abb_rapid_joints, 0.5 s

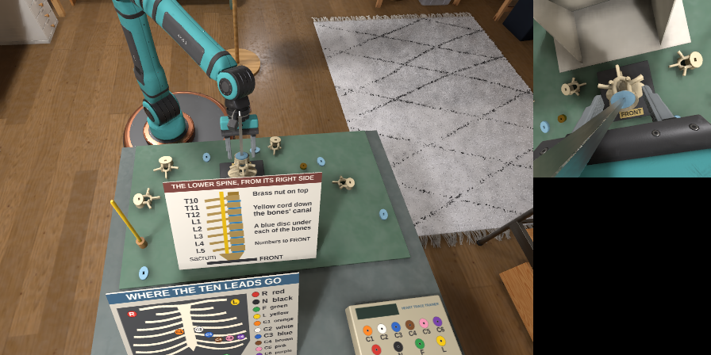R joints -82 -3 106 -19 56 -134, 214 624 168, 31 31 -90, 68 -73 -1, 63. Base. Camera 672 1024 989, -45 -29 -84, -60 80 4
MoveAbsJ [-81.5,-2.9,106.4,-18.6,56.5,-133.8], vmax, fine, tool0;
g_MoveTo 63.1;
Set_base [0.0,0.0,0.0];

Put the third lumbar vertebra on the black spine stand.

MoveAbsJ [-84.9,-7.3,107.8,-19.2,60.5,-131.3], vmax, fine, tool0;
Set_base [0.2,0.0,0.0];
